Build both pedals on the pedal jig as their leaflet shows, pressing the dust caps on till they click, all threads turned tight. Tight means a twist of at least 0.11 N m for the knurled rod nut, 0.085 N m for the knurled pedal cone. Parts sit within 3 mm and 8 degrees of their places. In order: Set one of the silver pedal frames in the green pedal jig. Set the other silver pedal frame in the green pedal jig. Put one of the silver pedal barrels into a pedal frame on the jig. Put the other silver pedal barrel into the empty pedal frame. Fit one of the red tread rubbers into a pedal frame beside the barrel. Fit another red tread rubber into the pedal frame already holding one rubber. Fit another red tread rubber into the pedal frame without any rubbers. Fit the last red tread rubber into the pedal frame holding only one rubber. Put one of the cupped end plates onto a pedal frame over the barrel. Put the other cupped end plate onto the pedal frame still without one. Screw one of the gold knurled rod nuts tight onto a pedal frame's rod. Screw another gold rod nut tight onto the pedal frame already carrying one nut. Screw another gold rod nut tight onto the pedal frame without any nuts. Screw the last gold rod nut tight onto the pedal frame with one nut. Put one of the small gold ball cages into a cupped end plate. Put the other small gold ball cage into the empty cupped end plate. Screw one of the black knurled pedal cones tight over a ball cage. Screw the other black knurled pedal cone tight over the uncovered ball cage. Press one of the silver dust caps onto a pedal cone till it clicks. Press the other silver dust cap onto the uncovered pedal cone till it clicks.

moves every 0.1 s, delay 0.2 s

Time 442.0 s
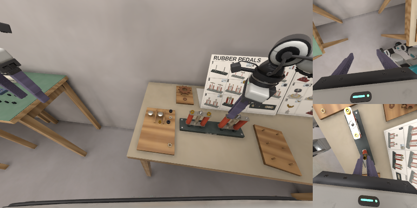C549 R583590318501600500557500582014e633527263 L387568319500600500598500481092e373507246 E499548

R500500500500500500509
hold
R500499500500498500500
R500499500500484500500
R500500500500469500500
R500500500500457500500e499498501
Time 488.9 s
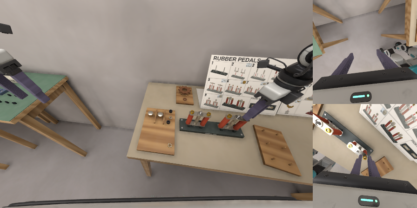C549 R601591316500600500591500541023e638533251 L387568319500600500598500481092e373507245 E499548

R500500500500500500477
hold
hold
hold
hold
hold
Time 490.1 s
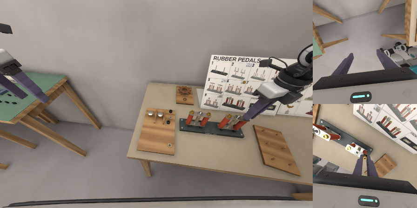C549 R601591316500600500600500509015e638532251 L387568319500600500598500481092e373507245 E499548

R500503500500553500500
R500503500500554500500
R500503500500554501500
R500503500500553501500
R500503500500553500500
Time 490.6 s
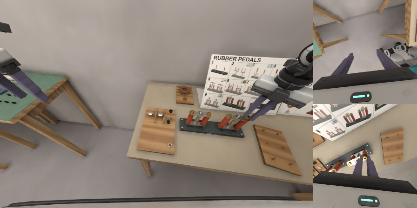C549 R601590316500600500567500426015e638532251 L387567319500600500598500481092e373506245 E499548

R500503500500554500500e499498500
R500503500500554500500
R500502500500554500500
R500502500500554500500
R500502500500553500500
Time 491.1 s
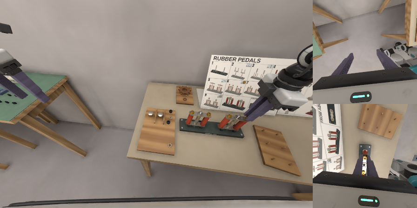C549 R601591316500600500471500404014e638533251 L387568319500600500598500481092e373506245 E499548

R500502500500553500500
R500502500500554500500
R500502500500554500500e500497499 Le501500500
R500502500500553500500
R500502500500553500500
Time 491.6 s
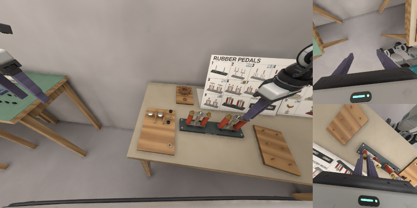C549 R601591316501600500403501477014e638533252 L387568319500600500598500481092e373506245 E499548

R500502500500554500500
R500502500500554500500
R500502500500554500500
R500502500500554500500
R500502500500553500500
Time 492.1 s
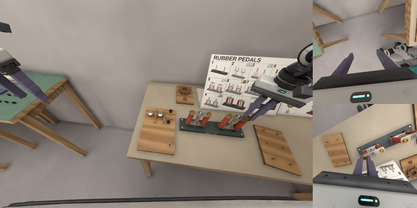C549 R601590316500600500438500578014e638532252 L387567319500600500598500481092e373506245 E499548

R500502500500553500500e499498499
R499502500500554500500 Le499503501
R499502500500553500500
R499502500500547500500
R500502500500538500500
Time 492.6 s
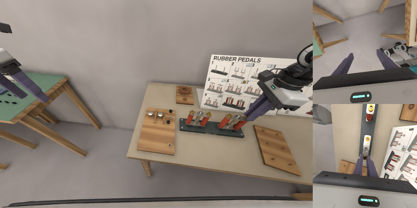C549 R601591316500600500536500593014e638532251 L387568319500600500598500481092e373507246 E499548

R500502500500521501500
R500502500500507500500
R500502500500501500500
hold
R500502500500499500510
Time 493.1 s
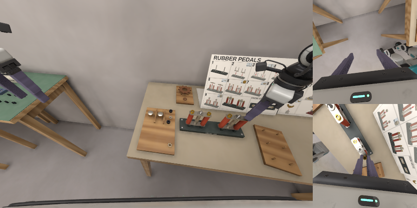C549 R601591316500600500574500568014e638532251 L387567319500600500598500481092e373507245 E499548

R500501500500499500509
R500500500
hold
R500499500500497500500
R500499500500484500500
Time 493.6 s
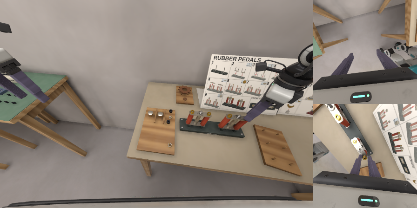C549 R601591316500600500574500568023e638532251 L387567319500600500598500481092e373507245 E499548

R500500500500469500500e499498500
R500501500500457500500
R500500500500449500500
R500500500500446500500
R500500500500446500500
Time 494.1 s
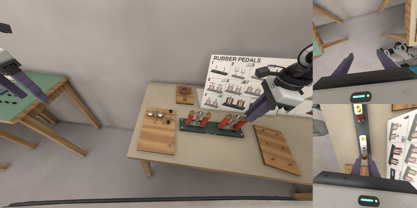C549 R601591316500600500529500596023e638532251 L387568319500600500598500481092e373507245 E499548

R500500500500447500500
R500500500500447500500e500497500 Le500501500
R500500500500446500500
R500499501500446500500
R500500500500446500500
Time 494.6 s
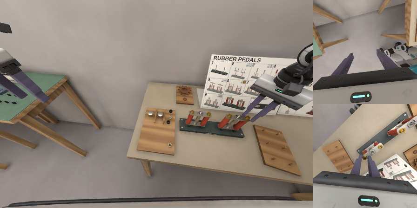C549 R601590316500600500432500574023e638532251 L387568319500600500598500481092e373507245 E499548

R500501500500446500500
R500500500500447500500
R500500500500447500500
R500500500500446500500
R500500500500446500500e500498498
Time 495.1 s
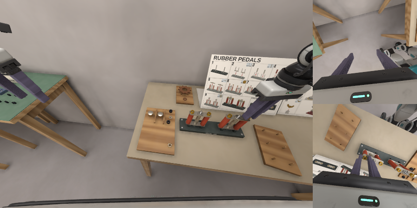C549 R601590316501600500402501480023e638532252 L387568319500600500598500481092e373507245 E499548

R500500500500446500500
R500500500500446500500
R500500500500447500500
R500500500500447500500
R500500500499446500500
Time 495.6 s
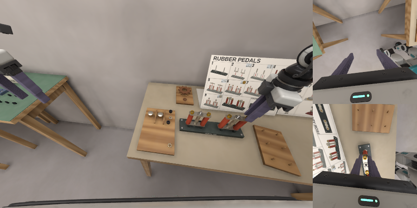C549 R601591316501600501468501405023e638533251 L387568319500600500598500481092e373507245 E499548

R500500500499446500500
R500500500500446500500e500497499 Le501500500
R500500500500446500500
R500500500500447500500
R500501500500447500500
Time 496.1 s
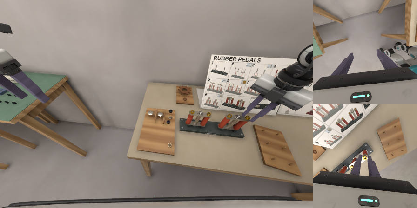C549 R601590316500600500566500424023e638532251 L387568319500600500598500481092e373506245 E499548

R500500500500446500500
R500500500500447500500
R500500500500453500500
R500500500500462500500
R500500500500478500500
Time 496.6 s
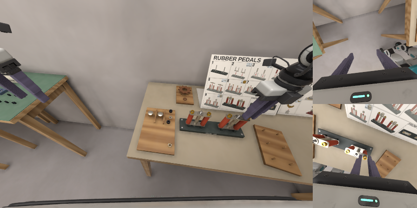C549 R601591316500600500599500516023e638532251 L387567319500600500598500481092e373506245 E499548

hold
hold
R500500500500500499477
hold
hold
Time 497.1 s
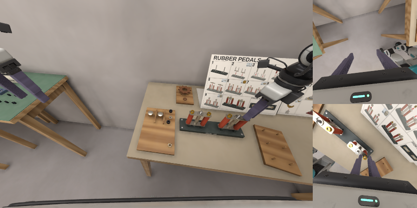C549 R601590316500600500591500542023e638533251 L387568319500600500598500481092e373506245 E499548

hold
hold
hold
R500500500500503501500
R500501500500516501500
R500501500500532500500e500497499
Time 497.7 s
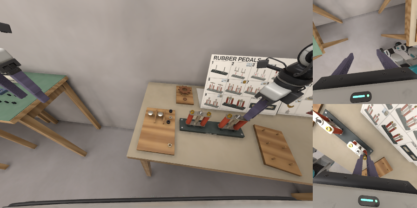C549 R601590316500600500591500542015e638533251 L387568319500600500598500481092e373506245 E499548

R500502500500544500500 Le499502500
R500503500500550500500
R500503500500553500500
R500503500500554500500e500497499 Le500500499
R500503500500554501500
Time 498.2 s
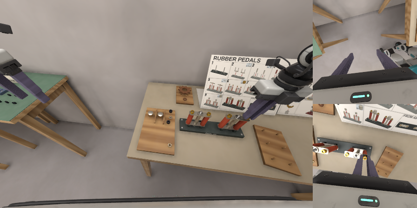C549 R601591316500600500598500480015e638533251 L387568319500600500598500481092e373507246 E499548

R500503500500553501500
R500503500500553500500
R500503500500554500500
R500503500500554501500
R500503500500554501500
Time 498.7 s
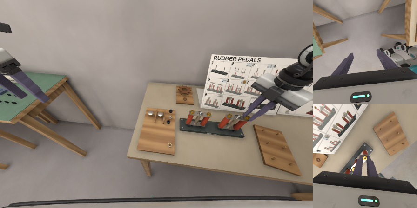C549 R601591316500600500533500405015e638532251 L387568319500600500598500481092e373507246 E499548

R500503500500554500500
R500503500500554500500e500497500 Le500500500
R500503500500553500500
R500503500500553500500
R500503500500554500500
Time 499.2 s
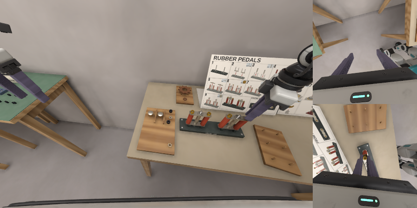C549 R601591316500600500427501431015e638532251 L387568319500600500598500481092e373507246 E499548

R500503500500554500500
R500503500500554500500
R500503500500554500500
R500503500500554500500
R500503500500554500500
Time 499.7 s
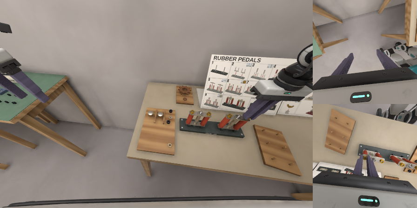C549 R601591316501600500402501517015e638532251 L387568319500600500598500481092e373507246 E499548

R500503500500553501500e500497499 Le500500500
R500503500500553501500
R500503500500554500500
R500503500500554500500
R500503500500554500500
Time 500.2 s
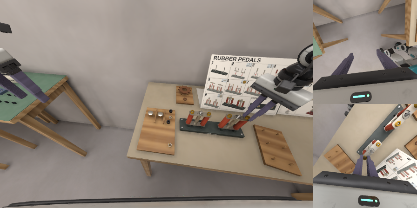C549 R601591316500600500465500593015e638532251 L387568319500600500598500481092e373507246 E499548

R500503500500553500500
R500503500499547500500
R500503500499538500500
R500503500500522500500
hold
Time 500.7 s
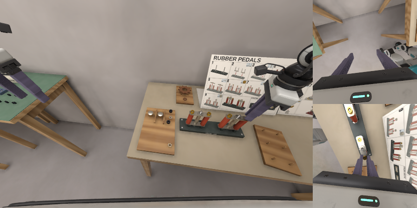C549 R601591316500600500565500576015e638532252 L387568319500600500598500481092e373507246 E499548

hold
R500501500500499500510
R500500500500499500508
hold
R500499500500497500500
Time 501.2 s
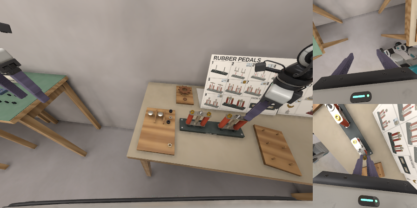C549 R601591316500600500574500567015e638532251 L387568319500600500598500481092e373507245 E499548

R500499500500484500500
R500500500500469500500
R500500500500457500500e500497500 Le500500500
R500500500500449500500
R500500500500447500500
